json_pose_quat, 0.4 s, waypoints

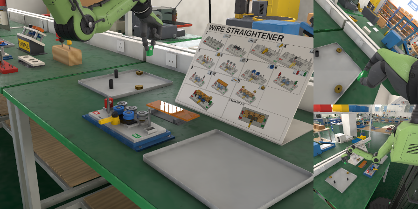R 617 -166 171, 0 -2 -100, 100 -1 0, 10, tips 16 29 124, 16 62 125, 6 45 62, -10 43 56. Base. Camera -451 -875 423, 79 50 -35, 54 -84 1
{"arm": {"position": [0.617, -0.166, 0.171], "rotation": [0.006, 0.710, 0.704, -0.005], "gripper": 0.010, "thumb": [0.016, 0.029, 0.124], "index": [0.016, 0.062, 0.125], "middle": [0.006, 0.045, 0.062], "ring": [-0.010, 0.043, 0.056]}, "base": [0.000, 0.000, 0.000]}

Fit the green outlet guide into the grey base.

{"arm": {"position": [0.472, -0.247, 0.157], "rotation": [0.030, 0.774, 0.633, -0.022], "gripper": 0.000, "thumb": [0.018, 0.047, 0.119], "index": [0.019, 0.045, 0.119]}}
